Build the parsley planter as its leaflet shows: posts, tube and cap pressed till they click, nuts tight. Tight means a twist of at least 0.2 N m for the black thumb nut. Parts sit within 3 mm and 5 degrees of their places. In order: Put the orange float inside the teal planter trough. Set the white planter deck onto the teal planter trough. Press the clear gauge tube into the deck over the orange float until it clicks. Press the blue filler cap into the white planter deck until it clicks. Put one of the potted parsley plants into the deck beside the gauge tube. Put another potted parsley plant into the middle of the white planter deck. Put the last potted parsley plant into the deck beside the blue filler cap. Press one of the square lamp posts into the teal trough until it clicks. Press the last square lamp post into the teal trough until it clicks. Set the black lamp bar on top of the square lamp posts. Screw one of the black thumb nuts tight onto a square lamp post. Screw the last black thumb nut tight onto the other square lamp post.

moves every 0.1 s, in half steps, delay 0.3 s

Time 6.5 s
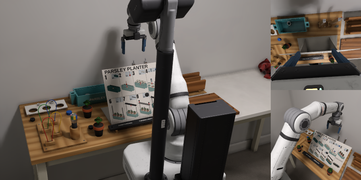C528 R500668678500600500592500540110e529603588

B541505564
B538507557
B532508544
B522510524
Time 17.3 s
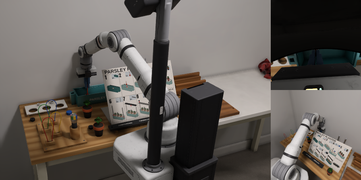C528 R433731690500600500592500538004e483631622

R500500500
hold
hold
hold
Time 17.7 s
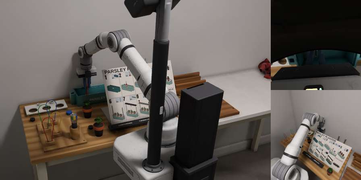C528 R433732690500600500592500538020e482631622

R500490500
R501470498
R495450496
R489440491
R470450479500500500520
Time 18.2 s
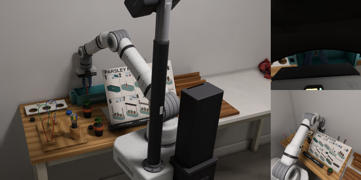C528 R433731690500600500592500538026e483630622

R449478464
R424504450
R409520440
R402526433
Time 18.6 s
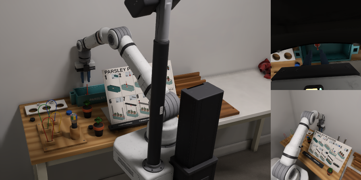C528 R430720688500600501592500538026e483626619

R399528431499498502500
R396526431
R396526431
R397526429
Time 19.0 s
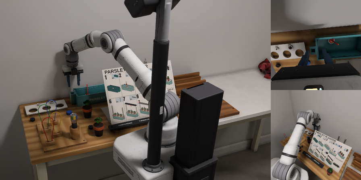C528 R413723676500600501592499538046e473630614

R399526431
R403526435
R414524441
R430518453
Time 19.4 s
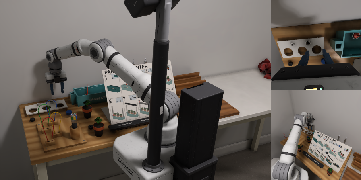C528 R391729661500600500592500539046e461640607

R452512467
R472506481
R488502492
hold
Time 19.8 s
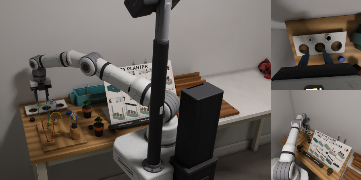C528 R373733649500600500592500539046e451655602

hold
R505514504500498500500
R506532505
R506548505
